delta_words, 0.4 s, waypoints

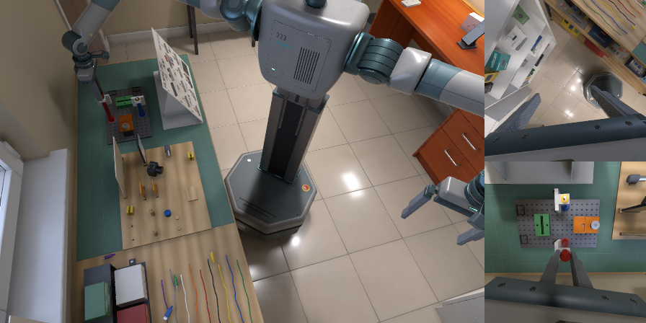R -571 987 962, 0 100 0, 12 0 -99, 27. L 518 709 281, 0 100 0, -87 0 48, 128. Base. Camera 1928, 4 84 54, 100 -5 0

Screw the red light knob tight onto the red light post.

R right 0 cw 60 close 6 L right 0 B500500500
